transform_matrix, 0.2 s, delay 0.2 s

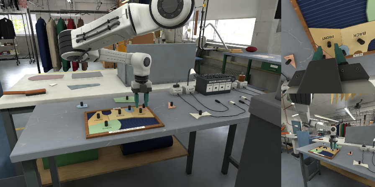R 673 -40 918, 0 0 -100, 12 99 0, 38. Base. Camera -170 281 1295, 88 -33 -33, -35 -94 1
matrix: -0.993 0.117 0.002 0.673 0.117 0.993 -0.001 -0.040 -0.003 -0.001 -1.000 0.918; gripper: 0.038
base: 0.000 0.000 0.000

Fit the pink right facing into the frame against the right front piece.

matrix: -0.993 0.118 0.000 0.685 0.118 0.993 -0.001 -0.114 0.000 -0.001 -1.000 0.926
